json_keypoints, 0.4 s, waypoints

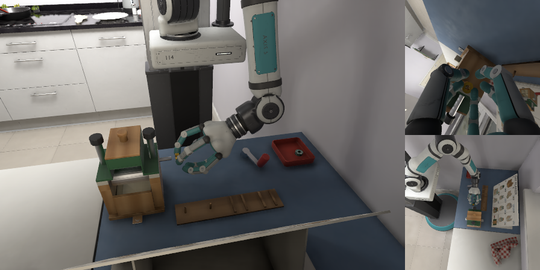R 485 -52 94, 0 -84 -55, 95 -17 26, 33, tips 0 -24 146, 21 -7 145, 14 20 145, -11 22 146, -23 -11 146. Base. Camera 967 -90 534, -79 15 -60, 19 98 -1
{"arm": {"points": [485.1, 49.0, 159.1, 460.1, -47.1, 86.7, 510.1, -56.1, 100.4], "thumb": [0.0, -23.7, 145.5], "index": [21.2, -6.9, 144.9], "middle": [14.0, 19.7, 144.5], "ring": [-11.4, 22.2, 145.6], "little": [-23.4, -11.0, 145.9]}, "base": [0.0, 0.0, 0.000]}

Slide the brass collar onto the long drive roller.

{"arm": {"points": [484.4, 39.7, 158.5, 460.6, -56.5, 86.4, 508.1, -65.1, 99.5], "index": [21.1, -7.0, 144.9], "middle": [13.8, 19.5, 144.4], "ring": [-12.7, 18.1, 144.8], "little": [-21.1, -7.1, 144.6]}, "base": [0.0, -0.2, 0.000]}
